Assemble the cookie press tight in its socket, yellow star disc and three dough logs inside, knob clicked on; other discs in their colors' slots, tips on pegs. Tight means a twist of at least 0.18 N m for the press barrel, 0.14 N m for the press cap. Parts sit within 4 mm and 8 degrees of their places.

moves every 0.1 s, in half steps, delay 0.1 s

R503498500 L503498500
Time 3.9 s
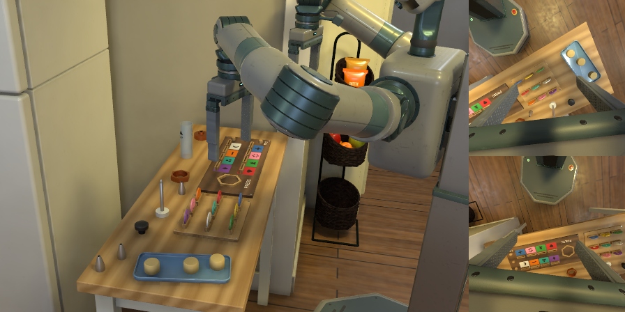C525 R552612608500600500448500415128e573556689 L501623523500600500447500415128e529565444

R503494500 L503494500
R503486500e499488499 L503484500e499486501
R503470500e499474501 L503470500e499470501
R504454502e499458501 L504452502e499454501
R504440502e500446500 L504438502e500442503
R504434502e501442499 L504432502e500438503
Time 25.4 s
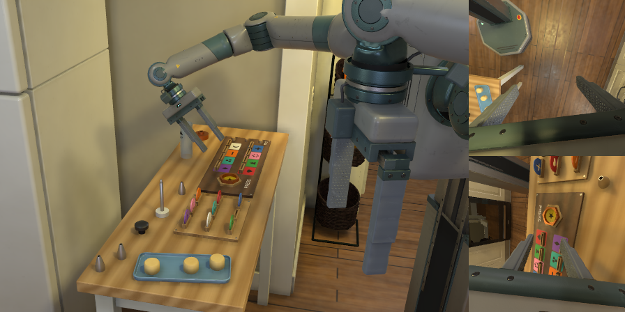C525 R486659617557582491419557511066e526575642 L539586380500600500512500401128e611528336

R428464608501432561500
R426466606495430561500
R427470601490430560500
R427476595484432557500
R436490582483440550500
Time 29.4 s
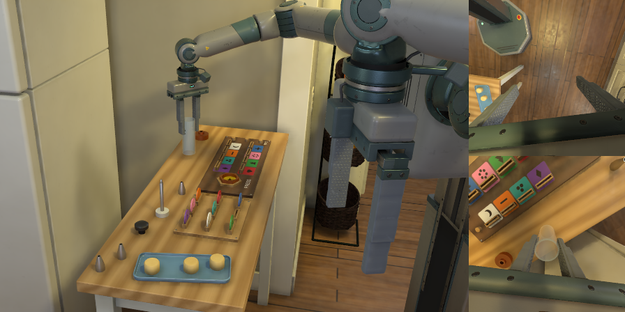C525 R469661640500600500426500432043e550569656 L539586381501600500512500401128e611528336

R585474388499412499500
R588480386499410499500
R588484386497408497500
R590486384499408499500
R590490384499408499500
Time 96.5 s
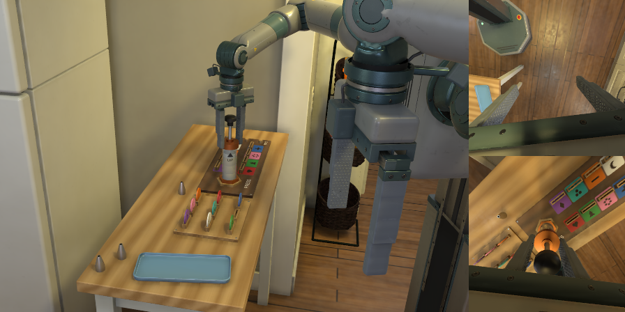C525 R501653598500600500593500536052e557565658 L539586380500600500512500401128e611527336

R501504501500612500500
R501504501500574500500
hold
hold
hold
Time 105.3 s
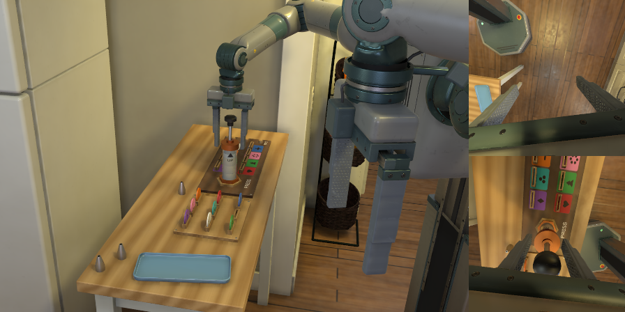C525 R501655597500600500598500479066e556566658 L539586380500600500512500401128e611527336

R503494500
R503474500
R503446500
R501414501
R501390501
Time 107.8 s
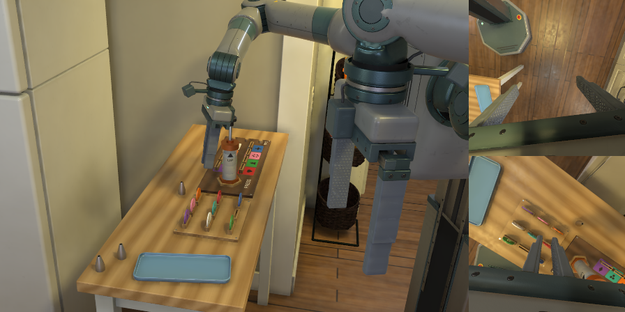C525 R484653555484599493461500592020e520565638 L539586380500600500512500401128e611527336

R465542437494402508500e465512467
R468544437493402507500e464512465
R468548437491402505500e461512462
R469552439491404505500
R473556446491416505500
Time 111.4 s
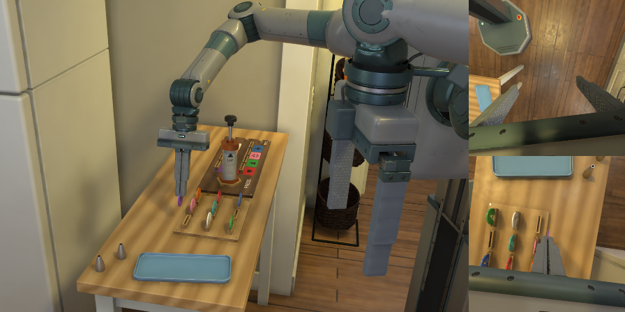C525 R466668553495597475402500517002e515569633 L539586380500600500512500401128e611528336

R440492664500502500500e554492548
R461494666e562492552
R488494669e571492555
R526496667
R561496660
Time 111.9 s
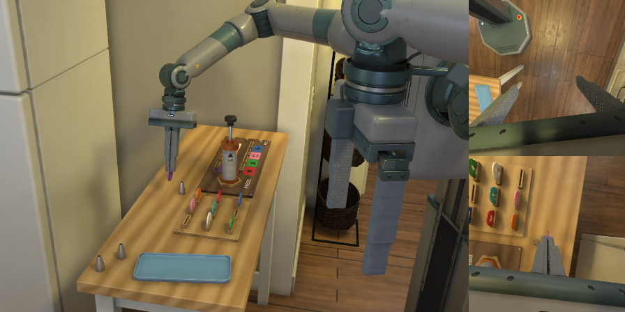C525 R459667586495597475402500518002e529567645 L539586380500600500512500401128e611528336

R593498645
R615498631
R625502621
R626506613
R608518594
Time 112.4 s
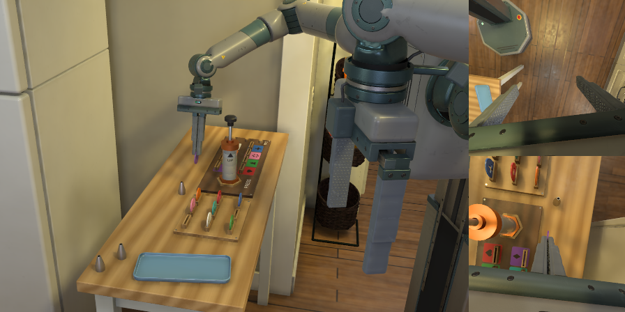C525 R480667613495597475402499518002e556567658 L539586381500600500512500401128e611528336

R583528571
R552524542
hold
hold
R504500502
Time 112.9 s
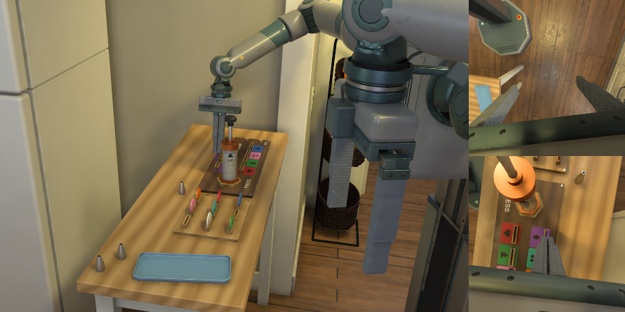C525 R491671622495597475402500518002e566567661 L539586381500600500512500401128e611527336

hold
hold
R504506499
R506512500
R506518500
R504522499
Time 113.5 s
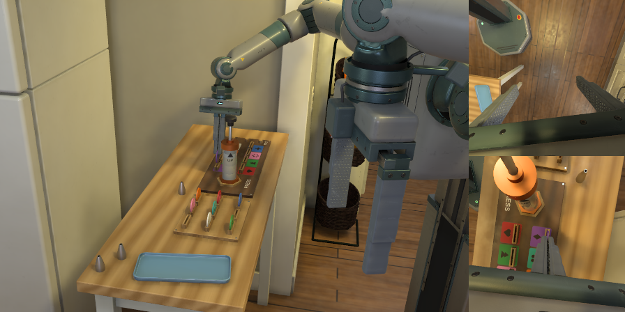C525 R491673622495597475402500518002e566567661 L539586381500600500512500401128e611527336

R503524500
R501522499
R503514500
hold
hold
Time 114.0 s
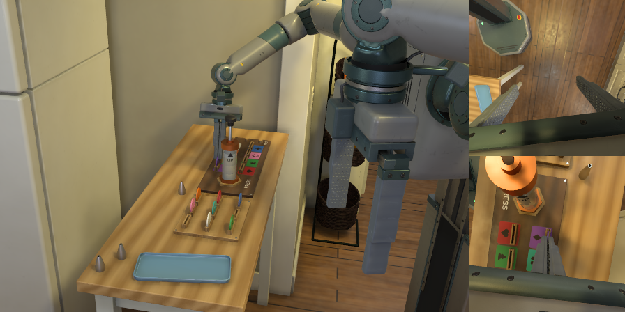C525 R491677622495597475402500518002e565568660 L539586381500600500512500401128e611527336

hold
R503500500500500500518
hold
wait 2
R500494500
R500478500
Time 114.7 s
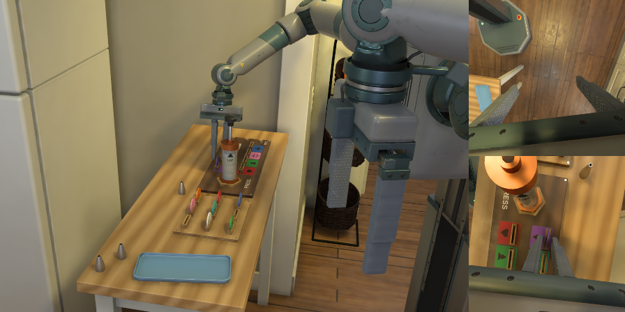C525 R492677622495597475402500518020e565568660 L539586381500600500512500401128e611527336

R501456499
R500424494
R496398487
R486382467
R475380442
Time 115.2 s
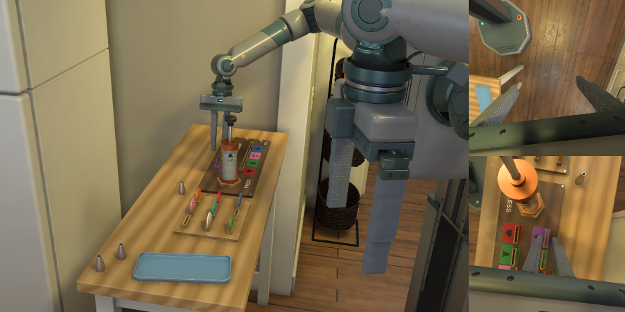C525 R491667621495597475402500518020e568566661 L539586381500600500512500401128e611527336

R461406409
R453436381e420492483
R458468360e404492476
R473484350e400490472
R501494349
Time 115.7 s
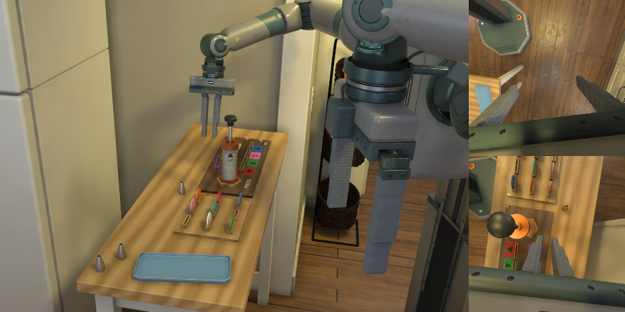C525 R483650601495597475402500518020e556564658 L539586380501600500512500401128e611527336

R529498350
R552512357
R564534367
R560568393
R547594420e442528471
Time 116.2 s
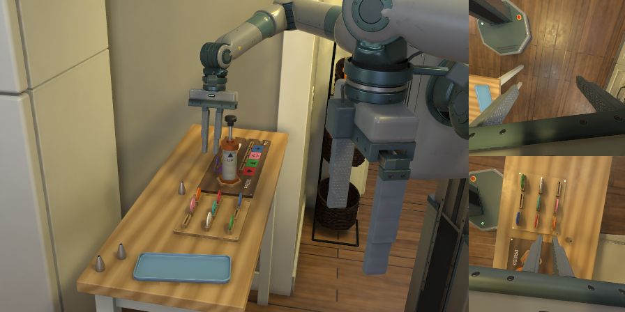C525 R489653572495597476402500518020e542566653 L539586380500600500512500401128e611527336

R530600452
R518586475
R510554491
R506528497
hold
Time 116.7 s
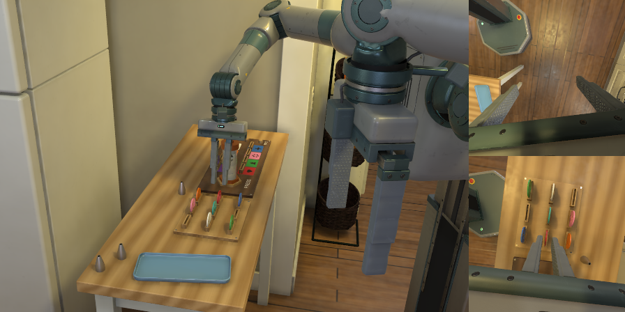C525 R494669564496597475402500518020e536571649 L539586380500600500512500401128e611528336

hold
hold
hold
R503508500
R501518499
R501532499
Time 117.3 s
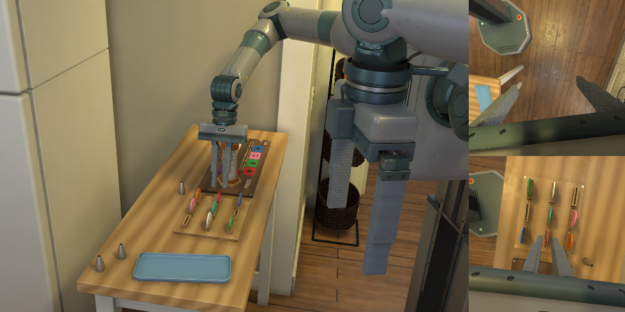C525 R494671564495597475402500518020e535572649 L539586380500600500512500401128e611528336

R500538500
R501530501
R501516501499500501480
hold
hold
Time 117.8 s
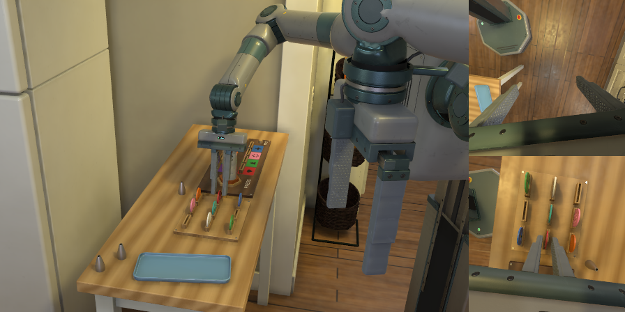C525 R494676564495597474402500518002e534574648 L539586380500600500512500401128e611528336

hold
R503498500
R503480500
R504454502
R511416506
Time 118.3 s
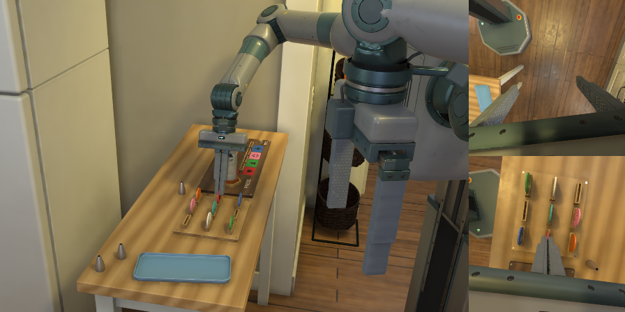C525 R494674564495596474402500518002e535573649 L539586380501600500512500401128e611528336

R526390517
R556388538e584458543
R587404561
R612436585
R619466603
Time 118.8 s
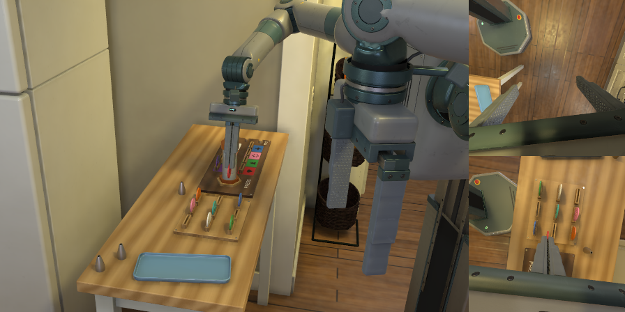C525 R505655572494596474402499518002e555566658 L539586380500600500512500401128e611528336

R599486626
R567496644
R523502657
R487510659e591500502
R466538648e537504499
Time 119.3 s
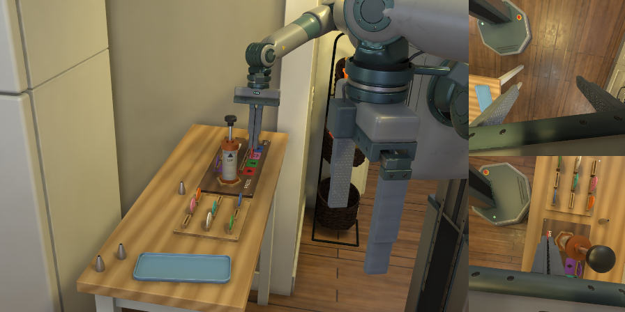C525 R517654600495596474402500518002e587565663 L540586380500600500512500401128e611527336

R459568628e500504500
R468590593503500500500e475506499
R481592557e462504499
R493568528
hold
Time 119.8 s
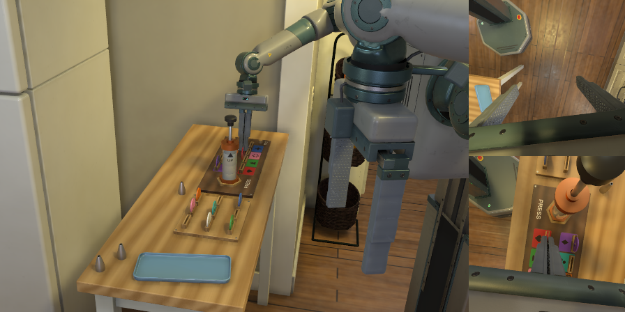C525 R511669618496596474402501518002e584566663 L539586381500600500512500401128e611527336

hold
hold
hold
hold
hold
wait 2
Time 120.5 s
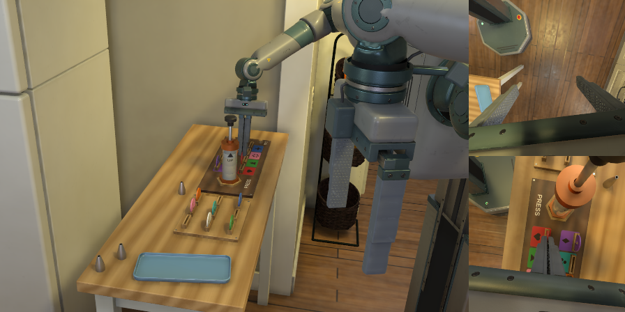C525 R511671618495597475402500518002e584566663 L539586381500600500512500401128e611527336

R501498499
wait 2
R501504499
R503512497
R503518497
R501522499
R501522499
R501522499
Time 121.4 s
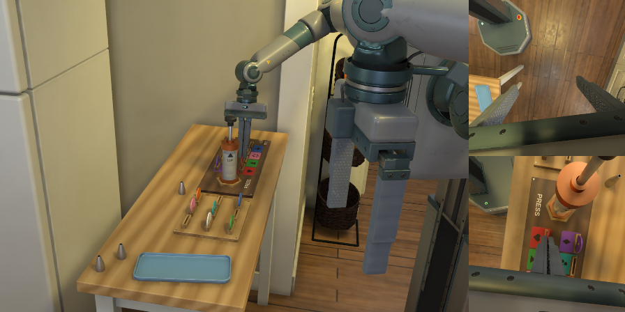C525 R511674618496597475402500518002e581566663 L539586381500600500512500401128e611527336

hold
hold
hold
R503500500
hold
hold
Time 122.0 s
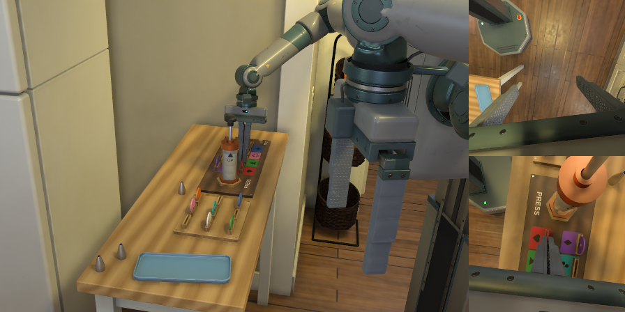C525 R511677618495597475402500518002e580566663 L539586381500600500512500401128e611527336

hold
R500498500500500500518
hold
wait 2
R503496500
R503478500
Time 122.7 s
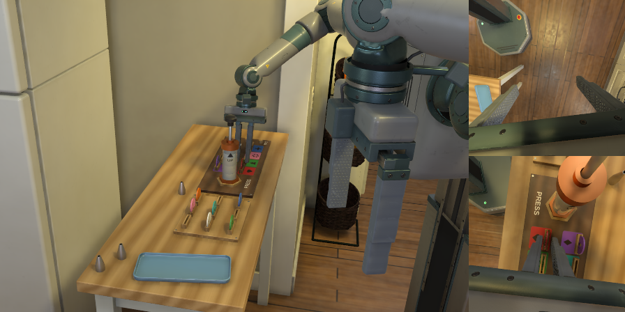C525 R511677618496597475402500518020e580566663 L539586381500600500512500401128e611527336

R503454497
R511420488
R523400471503500500500
R544404439506500500500e552496501
R565426407507500499500e531502499
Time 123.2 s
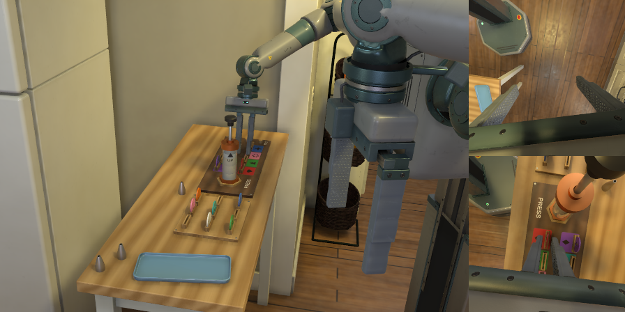C525 R512665615495597475402500518020e588565663 L539586381500600500512500401128e611527336

R561456376511500498500e480506499
R539478358513500496500
R501492349514500495500
R467498350514500495500
R436498353514500498500
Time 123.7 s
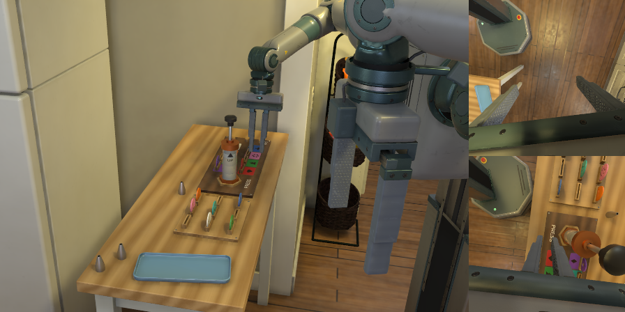C525 R519657590497599484402500518020e570566662 L540586380500600500512500401128e611527336

R417500360514500498500
R408502365514500498500e266502395
R405508367514500498500e281502376
R408524373514500498500e305506366
R414544383513500499500
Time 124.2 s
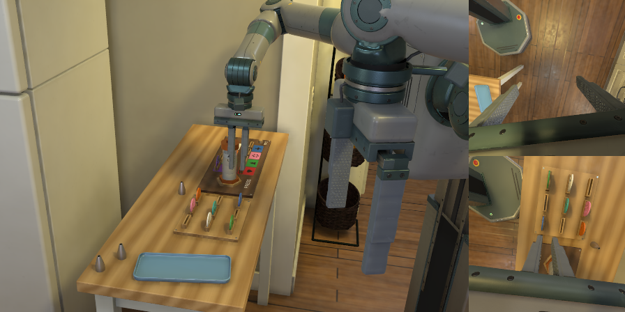C525 R502658563499600494402500519020e524567642 L539586380500600500512500401128e611527336

R435562413510500499500
R459566443
R482550474
R495528491
hold
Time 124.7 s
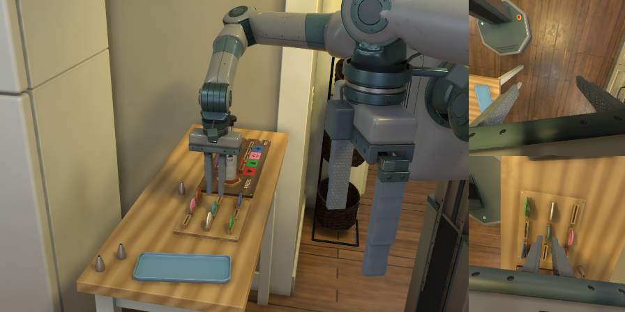C525 R492669548501600500402501519020e509573626 L539586380500600500512500401128e611528336

hold
hold
hold
hold
hold
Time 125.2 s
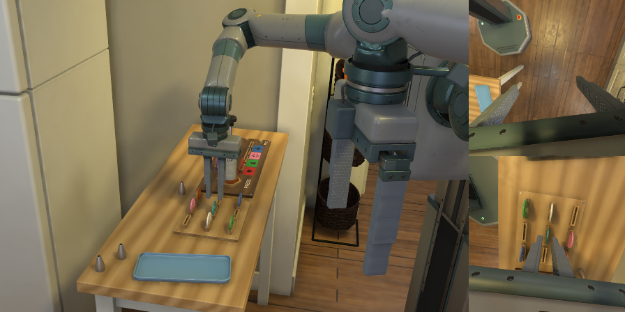C525 R491670548500600500402500518020e509573627 L539586380500600500512500401128e611528336

hold
R503498503
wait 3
R501510501
R500522500
R500534500
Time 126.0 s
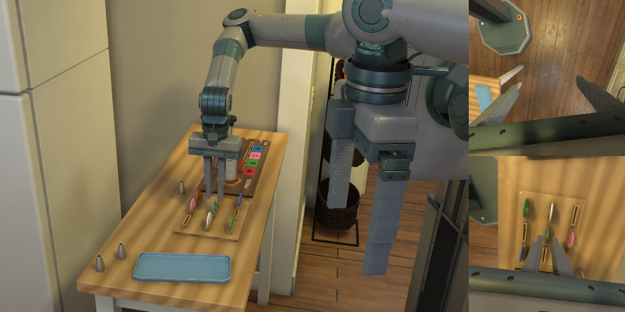C525 R492671549500600500402500519020e509574627 L539586380500600500512500401128e611528336

R500538500
R501530501
R503518503500498500480
hold
hold
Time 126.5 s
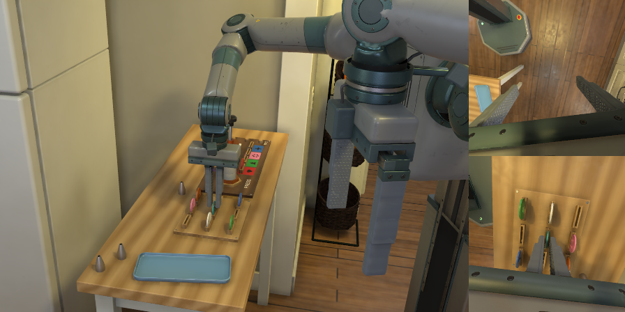C525 R491677549500600500402500518002e508577626 L539586380500600500512500401128e611528336

R501500501
R501498501
R501482501
R501460504e500472503
R498428515
R490408533
